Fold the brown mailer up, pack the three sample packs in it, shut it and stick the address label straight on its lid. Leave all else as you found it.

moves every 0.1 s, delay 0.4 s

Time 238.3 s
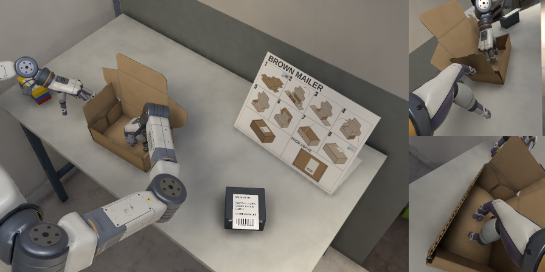C552 R443801474508599494419510558036t515521625i524571626m506572626r490540566l479539559e474739387 L393781498524596485403524499096t515512623i523395625m506393625r490460566l479461559e290728470

Ri501522501 L530512492506514499500i502493498
L528516492509512503500i500499500
L521517496510511507500m501498500e526500509
L514516501509510511500i499502501
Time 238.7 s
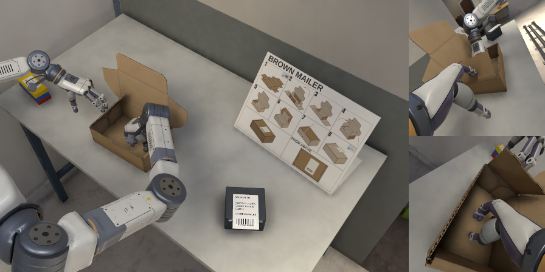C552 R443801474509599494419510558036t515521625i524572625m506572625r490540566l479539559e474739387 L401780497528594482407531521096t515512623i523399625m506393625r490460566l479461559e299734472

L508513506509509514500
L504512507509508515500
Rm500501501 L501510507509505516500
L500510506509502516500
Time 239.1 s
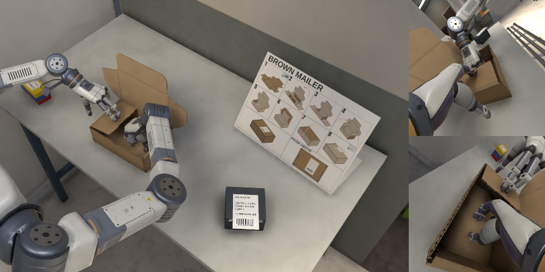C552 R443801474508599494419510558037t515521625i524572625m507573625r490540566l479539559e474739387 L412784493523597488413526541096t515512623i524393624m506393625r490460566l479461559e310738475

L500508505508500514500
L500507504506500511500
Ri500520501 L501505504503500506500m499501501
Li500501500
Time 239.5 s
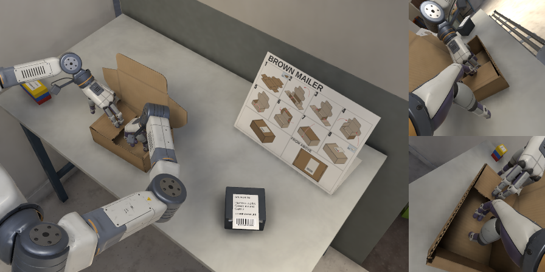C552 R443801474508599494419510558037t515521625i524572625m507573625r490540566l479539559e473739387 L412788495502600499415502553096t515512623i524394624m507393625r490460566l479461559e319735479

L500504504500500501500m499502501
Rm499500502
L501504504t500493501i500510501m500509500
L502504503501500502500t500488502i500517502m500501500
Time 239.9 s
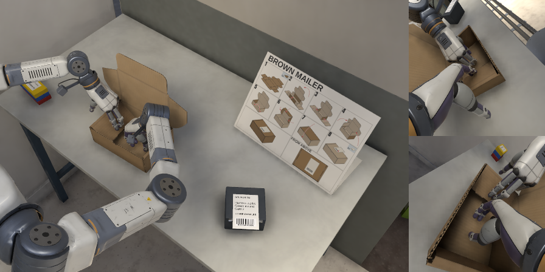C552 R443801474508599494419510558037t515521625i524572625m507573625r490540566l479539559e473739387 L412790496488599508416485553096t515512623i524394624m507393625r490460566l479461559e324732480

Ri501520502 L502504503501500503500t500486501i500503501
L502504503501501503500t500489501
Ri501520501m500501501 L502504503501501503500t500494500
Ri501520501 L503504503502501503500
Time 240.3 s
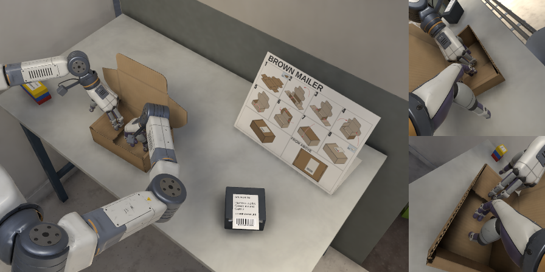C552 R443801474508599494419510558037t515521625i523572625m506572625r490540566l479539559e473739387 L411790496487599509416485553096t515512623i523396624m506394625r490460566l479461559e324732480

L503504503502501504500t500499498
L503504503502502504500t500492499
L503504503502501503500t500489500
L502505503502501503500t500488500
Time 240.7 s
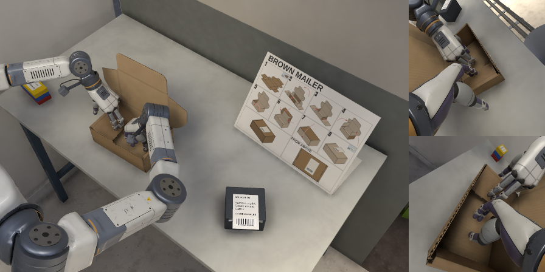C552 R443801474508599494419510558036t515521625i523572626m506572626r490540566l479539559e473739387 L412790496483598511418480553085t515496626i524398625m506394625r490460566l479461559e326732481

Ri501521501 L503505503502501504500i500502501
L503504503501501504500t500495499i500506501m500504500r500500499
Ri502521500 L503503503501501503500r500500498l500499498
Rm500501500 L502504503502501503500t500496499i500508500m500506500
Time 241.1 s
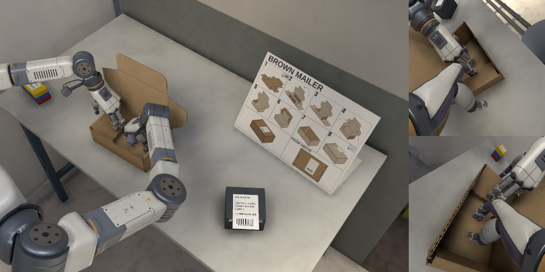C552 R443801474508600494419510558036t515521625i523572626m506572626r490540566l479539559e473739387 L412790496480597514419475554079t515490624i524398625m506394625r490460566l479461559e328732481

Rm500501500 L502504503502501504500t500496500i500507501m500505500r500499498
L502504503502501504500i500507501r500499498l501500499
L502503503502501503500t500497500i500507501m500504500
L502503503502501503500t500497499
